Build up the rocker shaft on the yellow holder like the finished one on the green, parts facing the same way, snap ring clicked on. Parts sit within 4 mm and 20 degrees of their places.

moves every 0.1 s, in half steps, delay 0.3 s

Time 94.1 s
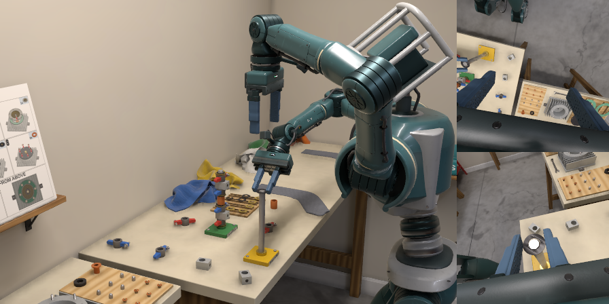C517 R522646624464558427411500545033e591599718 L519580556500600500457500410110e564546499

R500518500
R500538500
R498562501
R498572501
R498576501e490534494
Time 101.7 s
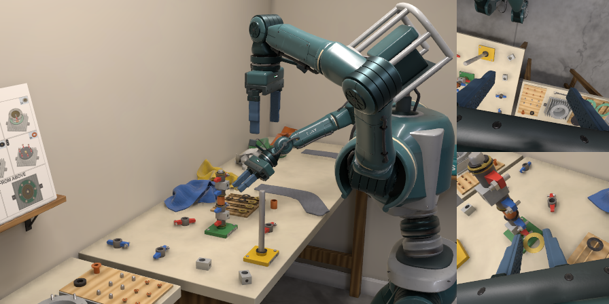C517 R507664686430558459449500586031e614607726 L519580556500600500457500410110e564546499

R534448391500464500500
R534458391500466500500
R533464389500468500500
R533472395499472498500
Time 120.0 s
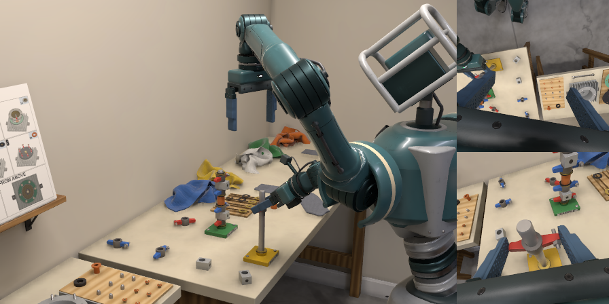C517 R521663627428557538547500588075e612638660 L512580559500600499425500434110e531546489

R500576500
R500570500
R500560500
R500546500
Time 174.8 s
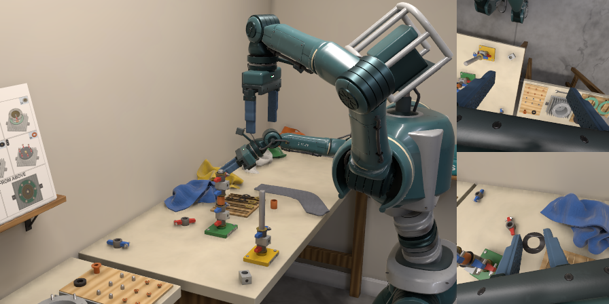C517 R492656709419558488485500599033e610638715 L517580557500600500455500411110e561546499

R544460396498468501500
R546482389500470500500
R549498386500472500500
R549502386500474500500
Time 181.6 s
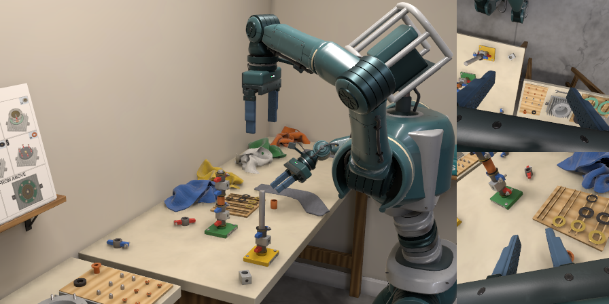C517 R539678715421557477472500596039e653624720 L517580557500600500455500411110e561546499

R501514518
hold
hold
hold
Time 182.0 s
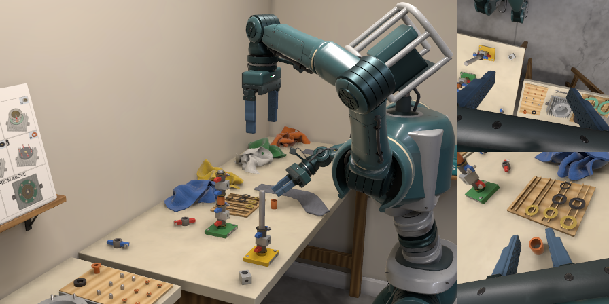C517 R540685724420557481477500597039e653628719 L517580557500600500455500411110e561546499

R495508495
R487518491
R485528490
R490532493
R495532495
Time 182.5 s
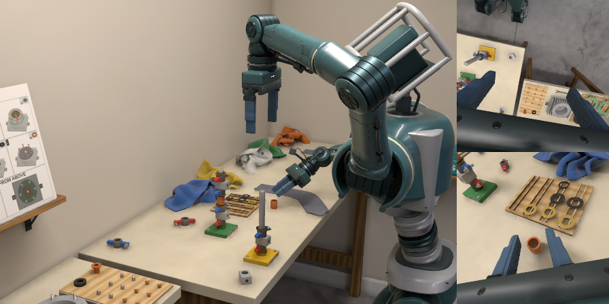C517 R540686724421558481477500597039e651630719 L517580557500600500455500411110e561546499

R499528498
R500524500
R500520500
R500512500
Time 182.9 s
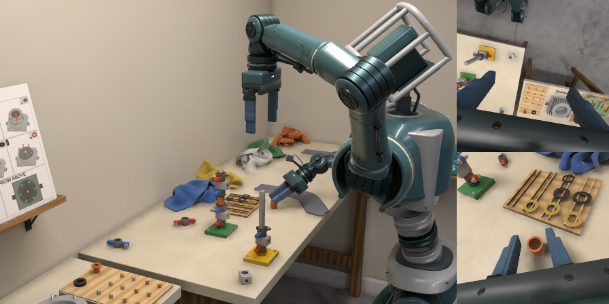C517 R538693723420558481477500597039e649634717 L517580557500600500455500411110e561546499

hold
hold
R500500500500500500481
hold
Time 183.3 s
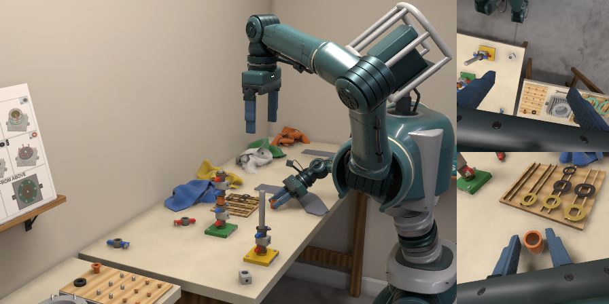C517 R538696723420558481477500597039e649636717 L517580557500600500455500411110e561546499

hold
hold
hold
hold
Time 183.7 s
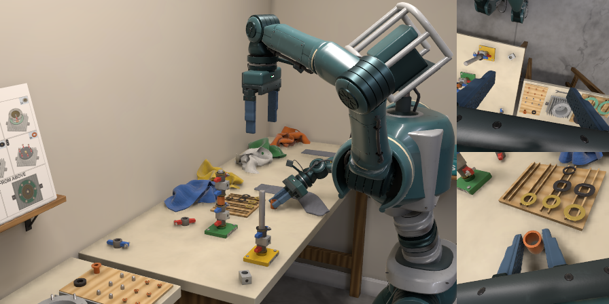C517 R538696723420557481477500597025e649636717 L517580557500600500455500411110e561546499

R500498500
R500486500
R500472500
R500458500
R500450500
R500454500
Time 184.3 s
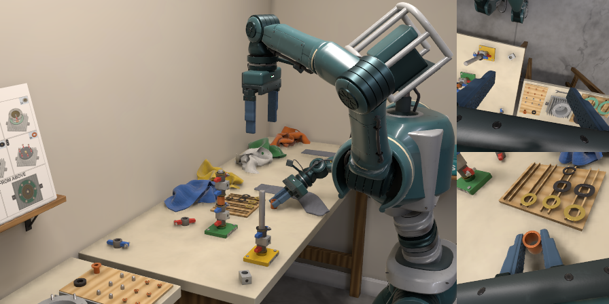C517 R538694723420558481477500597024e649634718 L517580557500600500455500411110e561546499

R500470500
R500484500
R500494500
hold
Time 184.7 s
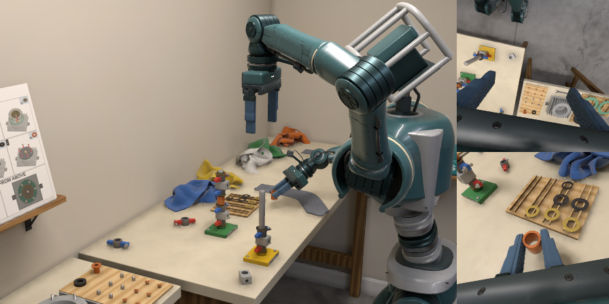C517 R538685722421558481477500597024e651629719 L517580557500600500455500411110e561546499

hold
R498488484500494500500
R494472462500486500500
R489450439500478500500
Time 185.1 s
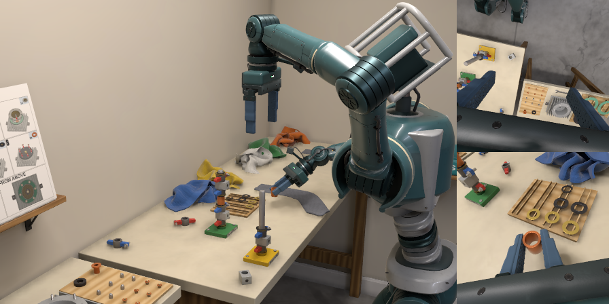C517 R538684723420558481477500597024e651628719 L517580557500600500455500411110e561546499

R486436419500470500500
R485428409500466500500
R483424403500464500500
R485422400500464500500
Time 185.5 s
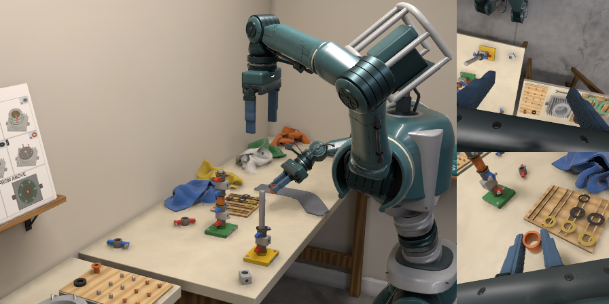C517 R536675711424558469463500593024e650626720 L517580557500600500455500411110e561546499

R484424399500464500500
R483430395498464501500
R482438393498466501500e435512504
R481446389500468500500
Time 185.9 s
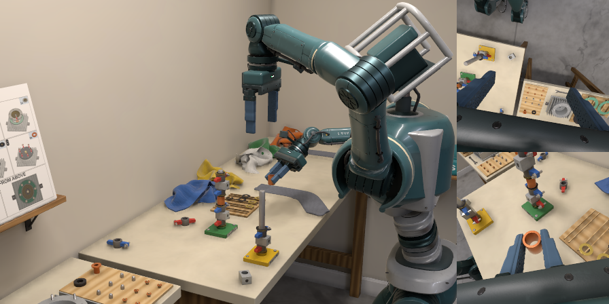C517 R532659690435558451440500580024e643627721 L517580557500600500455500411110e561546499

R481452387500470500500
R482460383500472500500
R482466383501474502500
R481474389501476502500
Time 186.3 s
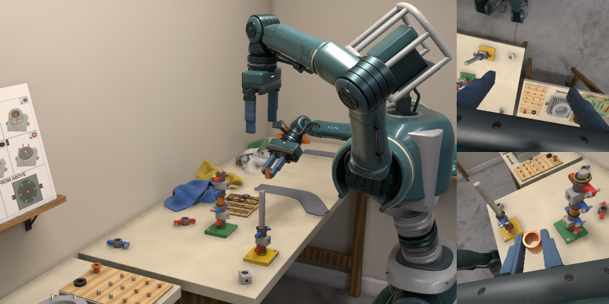C517 R528647667448558437423500564024e627631721 L517580557500600500455500411110e561546499

R482480399500478500500
R487486423498484499500
R492492450498490501500
R496496478
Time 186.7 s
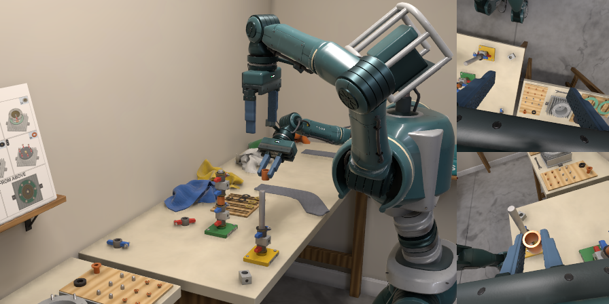C517 R524641643460558429413500549024e608633717 L517580557500600500455500411110e561546499

R498498494
hold
hold
R498502484
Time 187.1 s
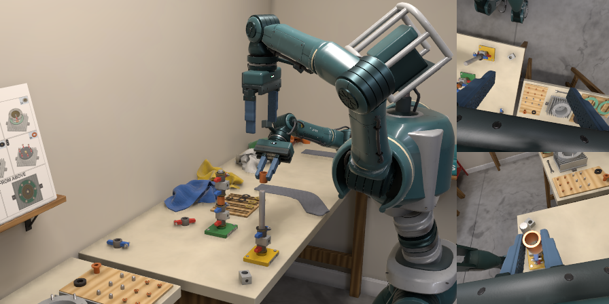C517 R523640636463557427411500545024e603634714 L517580557500600500455500411110e561546499

R497502468
R495502452
R494502448
R496504455
R496502470
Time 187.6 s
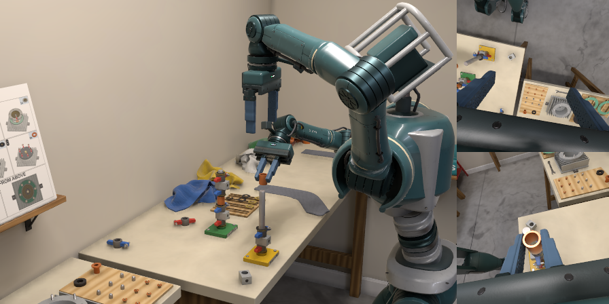C517 R523640631463557427411500545024e599634713 L517580557500600500455500411110e561546499

R498506484
R498510494
R500514500
R501510502
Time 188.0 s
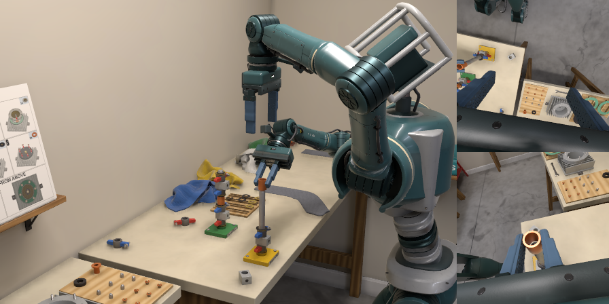C517 R522641623463557426410500545024e595635710 L517580557500600500455500411110e561546499

R500508500
hold
R500500500
hold
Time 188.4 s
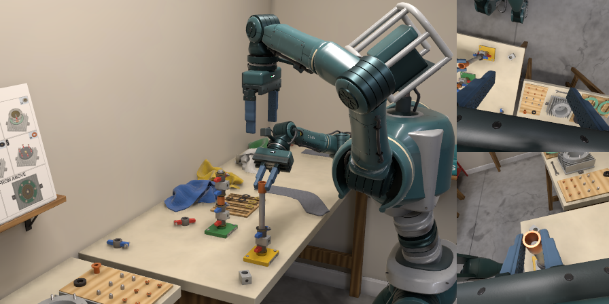C517 R522643623463557426411500545024e595636710 L517580557500600500455500411110e561546499

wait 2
R500514500
R500532500
R500552500
R498564501
R498572501
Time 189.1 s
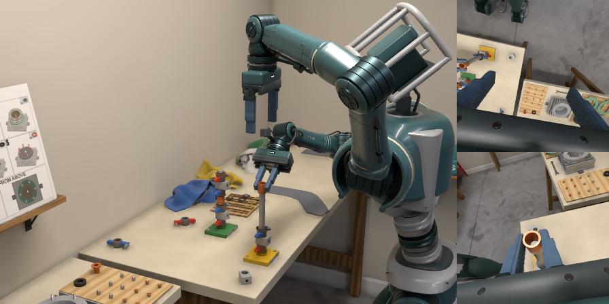C517 R522645623463557426410500545024e596638709 L517580557500600500455500411110e561546499

R498574501
R498568501
R498558501
R498542501
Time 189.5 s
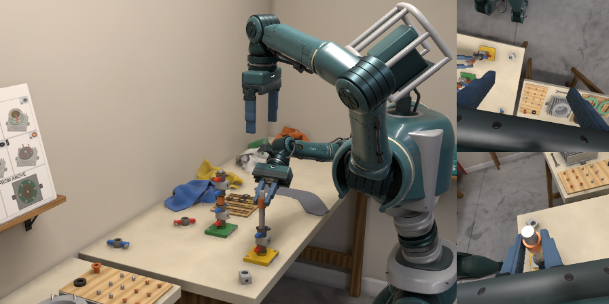C517 R522659623463557426410500544024e600644708 L517580557500600500455500411110e561546499

R498528501502500499512
R498516501
hold
hold
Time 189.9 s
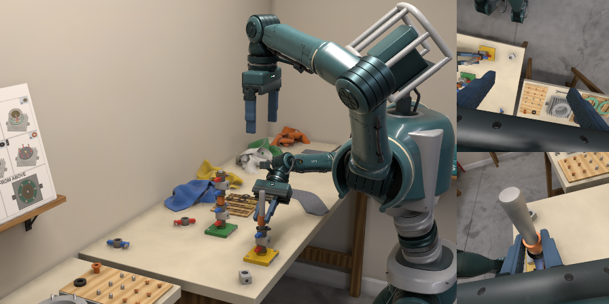C517 R522670623463557426410500544025e602648706 L517580557500600500455500411110e561546499

hold
hold
R508488512
R515476531
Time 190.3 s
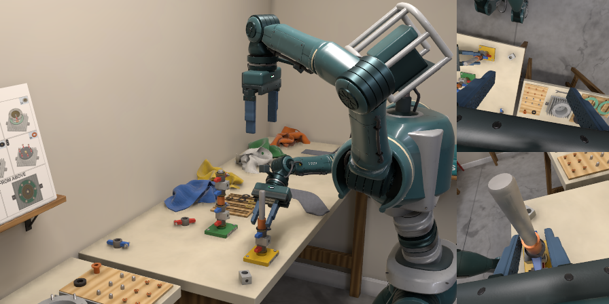C517 R522671623464558427410500544036e602648706 L517580557500600500455500411110e561546499

R520466557500504500500
R521466575498506501500
R510480595498514501500
R497498607500520500503
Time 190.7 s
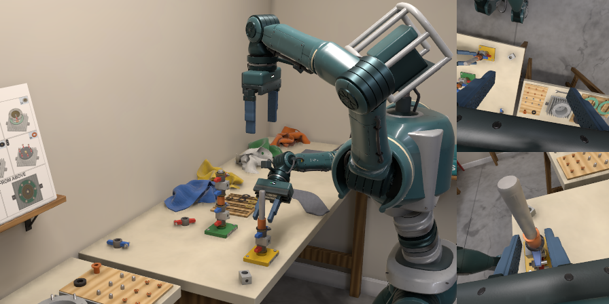C517 R524667630463558427411500545036e607645710 L517580557500600500455500411110e561546499

R489508615500524500500
R487510618500524500500
R487510616500524500500
R487510616500526500500
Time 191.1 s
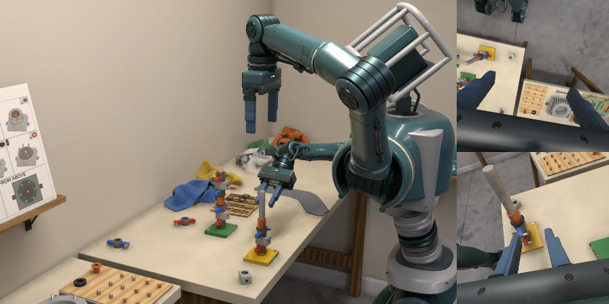C517 R525665651453557433418500557039e619640716 L517580557500600500455500411110e561546499

R487510616500526500500
R487508616500524500500
R487508616500524500503e519484507
R487510616500526500500
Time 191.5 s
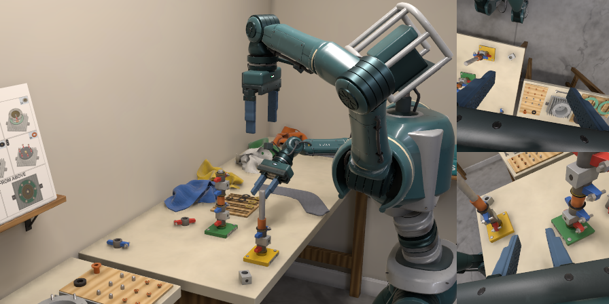C517 R522667676442557442429500571039e628637719 L517580557500600500455500411110e561546499

R487512616500526500500
R489518615500524500500
R488524613500522500500
R488532611500522500500
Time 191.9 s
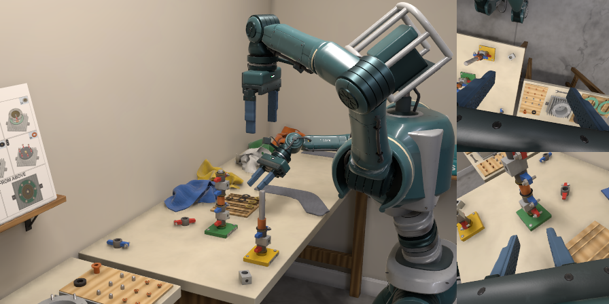C517 R519669701432557454443500582042e630635720 L517580557500600500455500411110e561546499

R487542608500522500500
R487550603500520500500
R491554592500516500500
R492552575500512500500
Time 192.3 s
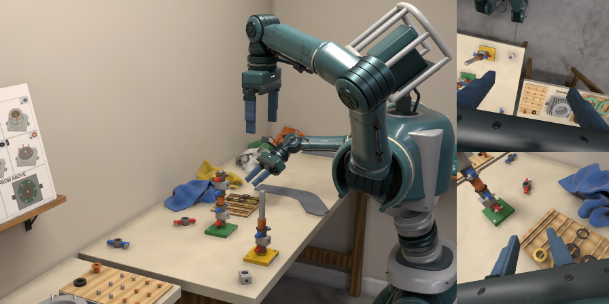C517 R517676725426557465457500590042e627637719 L517580557500600500455500411110e561546499

R492540554502510499500
R495528535
R499514517502504499500
R500504506500502500500
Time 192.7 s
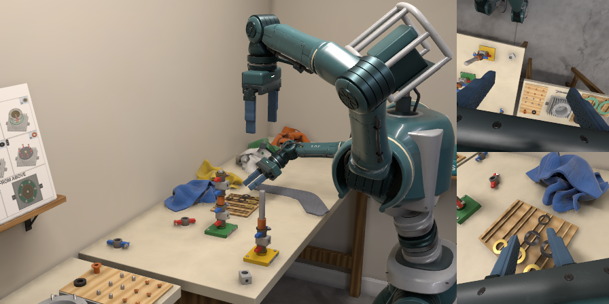C517 R515686741423557472466500594042e618641716 L517580557500600500455500411110e561546499

hold
R500500500
R498502499
R496510499
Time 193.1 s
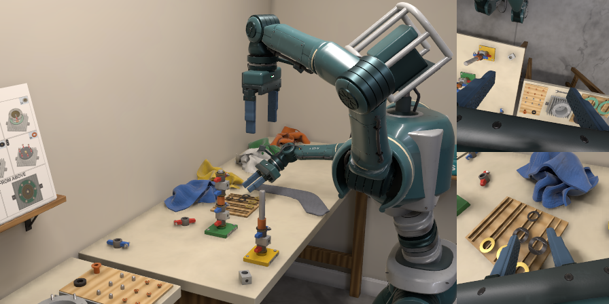C517 R515688743423557473467500594042e616641715 L517580557500600500455500411110e561546499

R493518498
R491526498
R491530498
R494526500
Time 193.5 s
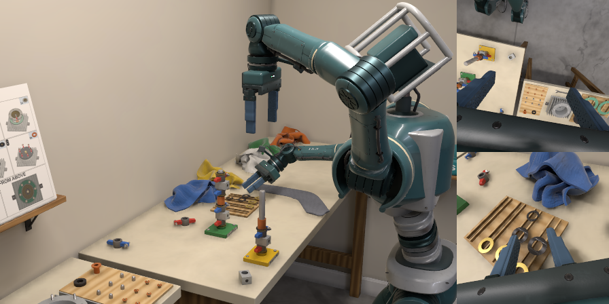C517 R514690743423557473467500594042e615642714 L517580557500600500455500411110e561546499

R498520499
R500510500
hold
hold
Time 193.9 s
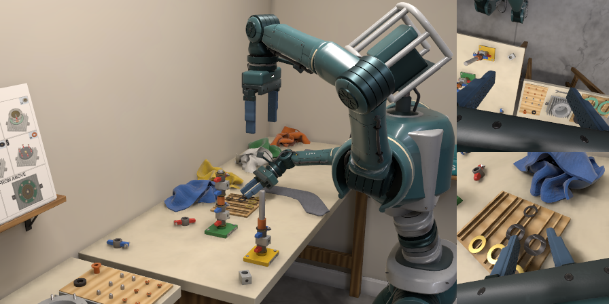C517 R512695743423557473467500594042e611643712 L517580557500600500455500411110e561546499

R500500500500500500488
hold
hold
hold
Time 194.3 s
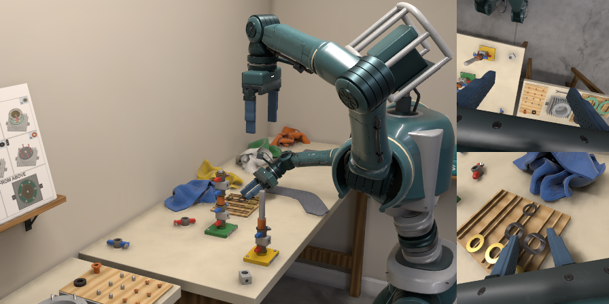C517 R513695743423557473467500595037e611644712 L517580557500600500455500411110e561546499

R500502500
R500488500
R500474500
R500466500
R502470499
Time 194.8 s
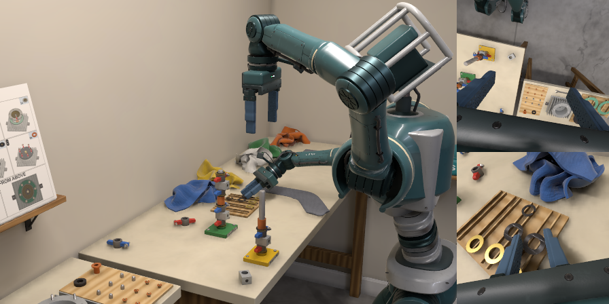C517 R513694743423557473467500594033e611643713 L517580557500600500455500411110e561546499

R500482500
hold
R500500500
hold
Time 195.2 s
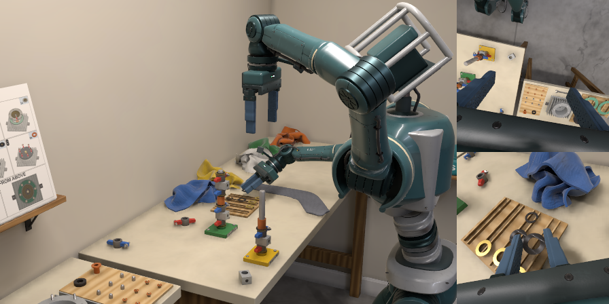C517 R513689743423557473467500594033e614641715 L517580557500600500455500411110e561546499

R501498498
R501488483500496500500
R502476464500490500500
R506460440500484500500
R509448421500480500500
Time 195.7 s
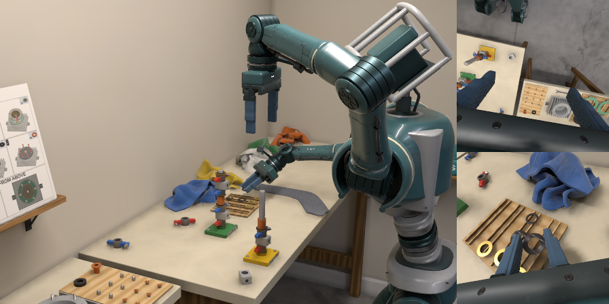C517 R513688743423557473467500594033e615641715 L517580557500600500455500411110e561546499

R509438406500476500500
R509434400500474500500
R509434398500472500500
R509432398500472500500
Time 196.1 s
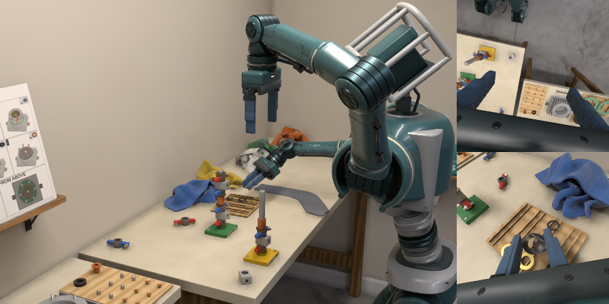C517 R514679729426557464456500590033e622638718 L517580557500600500455500411110e561546499

R509434400500474500500
R511436397500474500500
R510442395500474500500
R509446392498476501500
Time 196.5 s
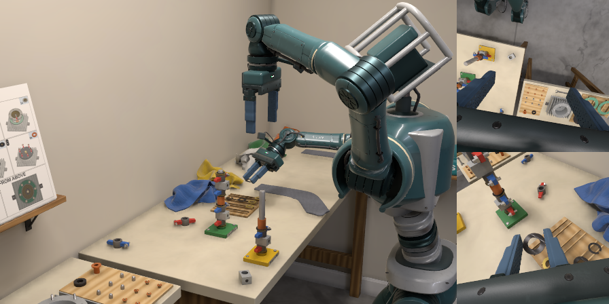C517 R516665707435558451439500579033e625634720 L517580557500600500455500411110e561546499

R510452387498476501500
R512458387500478500500
R511464385500478500500
R511472383500480500500
